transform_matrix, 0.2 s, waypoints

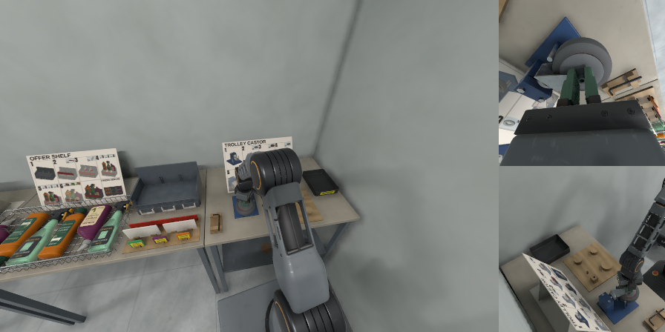R 533 3 921, -1 0 -100, -82 58 0, 13. Base. Camera 22 141 1582, 74 -23 -63, -30 -96 0
matrix: -0.578 -0.816 -0.006 0.533 -0.816 0.578 -0.004 0.003 0.007 0.002 -1.000 0.921; gripper: 0.013
base: 0.000 0.000 0.000

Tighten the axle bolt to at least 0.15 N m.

matrix: -0.822 -0.569 -0.007 0.534 -0.569 0.822 -0.002 0.003 0.007 0.002 -1.000 0.921; gripper: 0.009
